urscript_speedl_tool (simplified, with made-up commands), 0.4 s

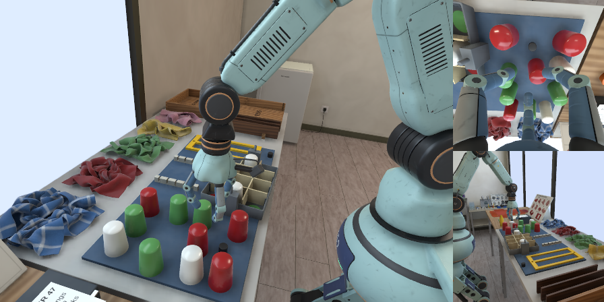R -2 396 469, 0 100 1, -67 1 -74, 52, tips 0 -34 146, 30 17 146, -29 17 146. Base. Camera 1331, 4 47 88, 100 -8 0

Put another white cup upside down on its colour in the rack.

speedl(in_tool([0.069, 0.182, 0.042, 0.00, 0.00, 0.32]), a=5)
rq_move(162)
set_thumb([0.000, 0.000, 0.000])
set_index([0.000, 0.000, 0.000])
set_middle([0.000, 0.000, 0.000])
set_base([0.000, 0.000, 0.000])
